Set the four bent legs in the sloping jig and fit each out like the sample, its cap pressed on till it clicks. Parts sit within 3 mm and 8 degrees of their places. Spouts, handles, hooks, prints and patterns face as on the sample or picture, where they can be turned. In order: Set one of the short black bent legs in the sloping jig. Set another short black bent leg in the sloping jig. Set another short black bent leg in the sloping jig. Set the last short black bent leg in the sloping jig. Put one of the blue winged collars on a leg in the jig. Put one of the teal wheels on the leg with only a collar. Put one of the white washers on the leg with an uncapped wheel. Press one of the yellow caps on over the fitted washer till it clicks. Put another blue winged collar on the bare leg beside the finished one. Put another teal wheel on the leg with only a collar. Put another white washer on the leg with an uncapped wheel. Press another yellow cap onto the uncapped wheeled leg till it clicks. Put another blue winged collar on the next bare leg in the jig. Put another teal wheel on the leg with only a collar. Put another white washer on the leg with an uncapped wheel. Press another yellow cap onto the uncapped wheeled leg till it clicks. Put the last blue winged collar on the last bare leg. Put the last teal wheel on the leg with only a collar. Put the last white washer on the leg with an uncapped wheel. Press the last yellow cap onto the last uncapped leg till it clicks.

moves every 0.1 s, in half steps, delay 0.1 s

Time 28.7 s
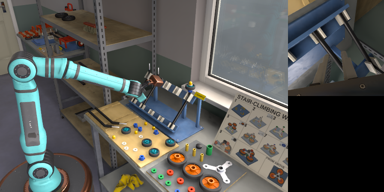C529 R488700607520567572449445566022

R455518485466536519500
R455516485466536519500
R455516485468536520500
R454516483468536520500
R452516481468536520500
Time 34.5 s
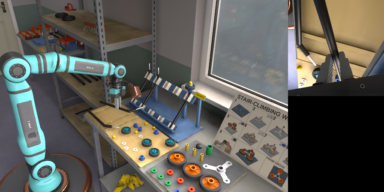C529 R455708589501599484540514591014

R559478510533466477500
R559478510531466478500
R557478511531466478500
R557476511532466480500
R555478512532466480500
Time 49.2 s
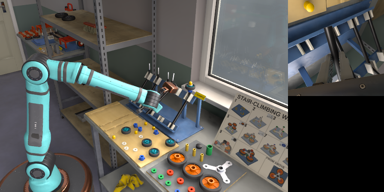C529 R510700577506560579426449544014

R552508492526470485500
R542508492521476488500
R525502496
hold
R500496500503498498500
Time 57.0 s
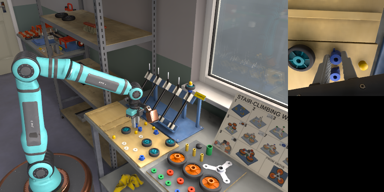C529 R480723565500600500560500580022

R511400547500504500500
R520396574500508500500
R526398591500510500500
R527404603500510500500
R529406605501510502500
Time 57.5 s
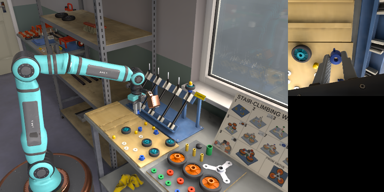C529 R484704579500600499564500577022

R528408607503510500500
R530408606503512500500
R528408607502512499500
R528408607500512500500
R527408606500510500500
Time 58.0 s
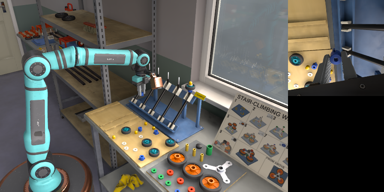C529 R491686600500600500570500572022

R528408607500510500500
R530408606501510502500
R530408606503512500500
R528410607503512500500
R530414609502512499500
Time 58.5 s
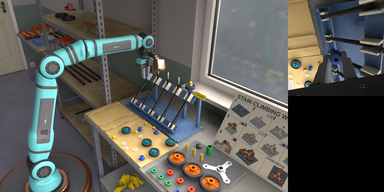C529 R497668622500600500575500566022

R530426616500510500500
R533440619500510500500
R528462607500508500500
R524478585500508500500
R514490553
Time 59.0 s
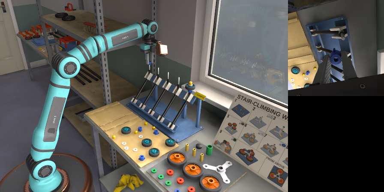C529 R503657644500600499579500561022

R505494526
hold
R497496502502500499500
hold
hold
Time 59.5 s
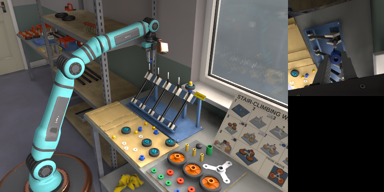C529 R504656647500600500580500560022

hold
R490504510
R484514518
R482526519
R487534513
R494536505
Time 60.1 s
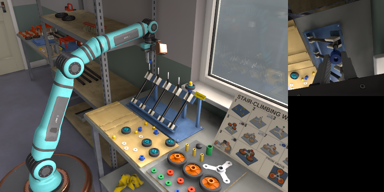C529 R502660650500600500580500560022

R497534500
R497540500
R497546500
R497546500
R499540498
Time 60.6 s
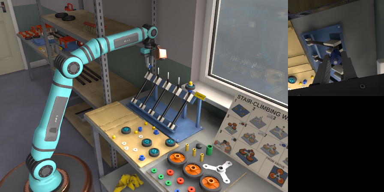C529 R502669650500600500580500560022

R499526498
R497516500
R497508500
hold
hold
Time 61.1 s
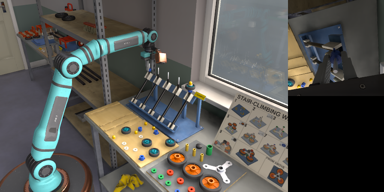C529 R502673650500600500580500560022

hold
hold
R497496500500500500513
hold
hold
R497498500
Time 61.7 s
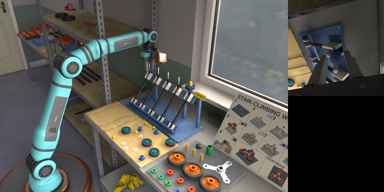C529 R502673650500600500580500560035

R497486500
R497462500
R492430496
R483402491
R466410466
R445446434
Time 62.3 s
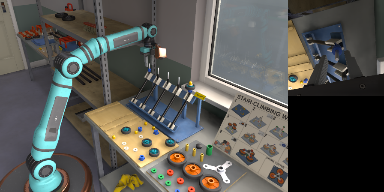C529 R501661648500600500580500560035

R442496400500502500534
R456532379
R477554370
R495564367500502500500
R497566367
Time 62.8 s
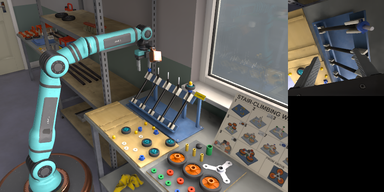C529 R494666626500600501581500559069

R499566366500504500500
R499566366
R502566366
R502566366497502500500
R500566368
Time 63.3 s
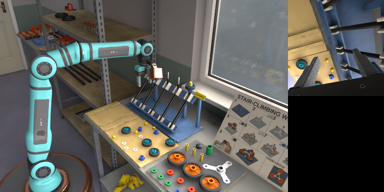C529 R494680599499600501582500558069

R500566368497502500500
R500566368499502498500
R500566368
R499566366499502498500
R500568368499504498500
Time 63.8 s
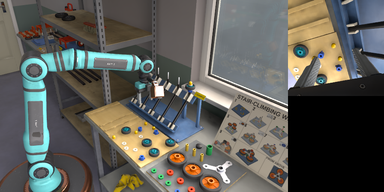C529 R495694572499600501582500557069

R502566366
R502566366
R502566366
R500566368497502500500
R500566368
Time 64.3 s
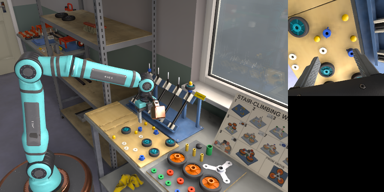C529 R496708545500600501583500555069

R501560378
R501552398499502498500
R500534429
R499518460
hold
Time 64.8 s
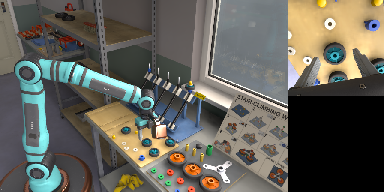C529 R497718526500600501584500554069

hold
hold
hold
R499512498
R499526498
R499542498
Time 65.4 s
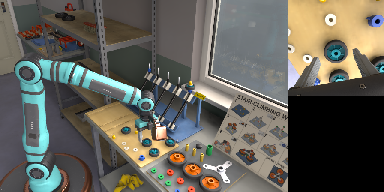C529 R497720525500600500584500554069

R499544498
R497538500
R497524500
hold
R498502501
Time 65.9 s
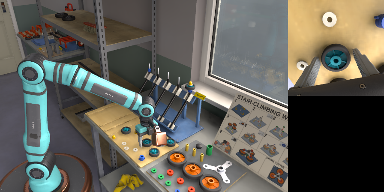C529 R497727525500600500584500554069

hold
R497498500500500500475
R497498500
hold
hold
hold
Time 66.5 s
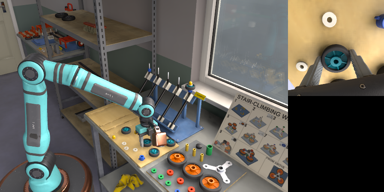C529 R497727525500600500584500554055

hold
R498472501
R498446504
R494412525
R491392550
R489386580500498500500
R490388597
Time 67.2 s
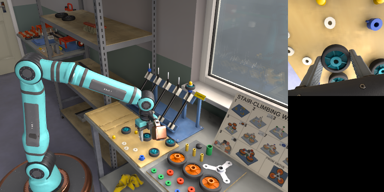C529 R496714530500600500584500554055

R490396610
R491400614501498502500
R494402619501496502500
R495406621
R501410624
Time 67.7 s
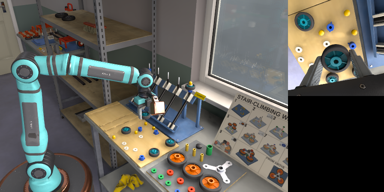C529 R495694552500600499583500556055

R502414626502498499500
R504418629502496499500
R508422631
R511426634
R514428634501498502500
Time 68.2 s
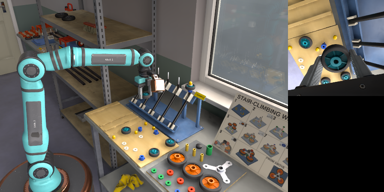C529 R496677577500600499582500558055

R517434634
R519438638503496500500
R523442640
R524446641
R527452641500498500500
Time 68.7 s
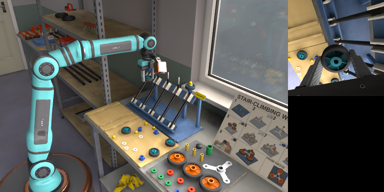C529 R500664605500600500581500559055

R527460641500498500500
R524470644500496500500
R518478643
R513488627
R508492601503498500500
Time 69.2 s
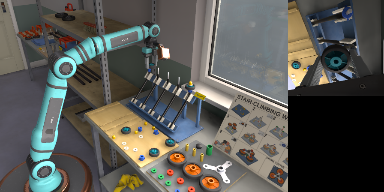C529 R506658634500600499580501560055

R504496563
hold
hold
hold
hold
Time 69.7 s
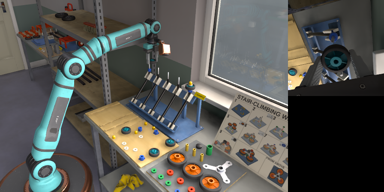C529 R507657644500600501579500561055

R479502524
R464506541
R462514542
R475520527
R489532509500500500500
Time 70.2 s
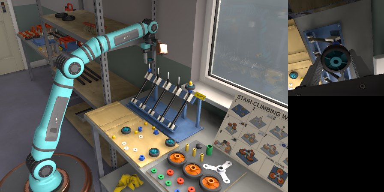C529 R502660650500600500579500561055

R496540501
R499544498
R499542498
R499530498
R499520498
